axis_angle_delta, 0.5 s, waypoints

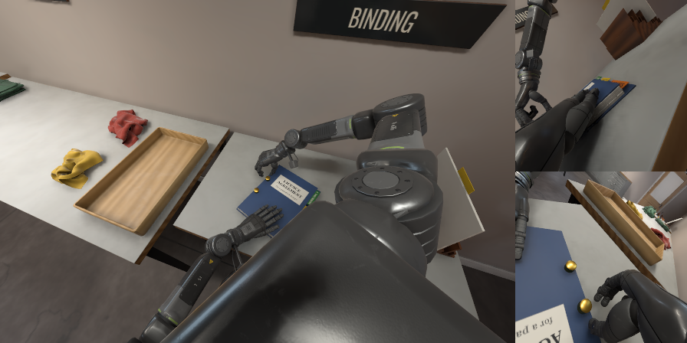R 374 -390 818, 0 1 -100, 66 75 0, 26, tips 15 26 125, 24 67 125, 6 67 125, -10 40 66, -21 39 59. L 206 -227 742, -3 -46 -89, 9 89 -46, 28, tips 51 -105 74, 27 -143 97, 5 -153 102, -17 -144 98, -40 -123 85. Base. Head -41 53. Camera 45 -50 1456, 46 -39 -80, -65 -76 0

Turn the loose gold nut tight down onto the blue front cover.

right position: -4.1 1.9 0.0; rotation: -0.68 -0.67 -0.31 0.2; gripper: 2.5; thumb: 0.2 0.2 -0.1; index: 0.0 0.0 -0.1; middle: 0.0 0.0 0.0; ring: 0.0 0.0 0.0; little: 0.0 0.0 0.0
left position: 0.1 0.8 -2.4; rotation: 1.00 0.03 0.06 5.4; gripper: 1.3; thumb: 0.1 0.1 0.2; index: -0.2 1.1 1.0; middle: -0.2 1.6 1.5; ring: -0.2 0.6 0.7; little: 0.0 0.0 0.0
base: 0.0 0.0 0.0
head: 0.1 0.0
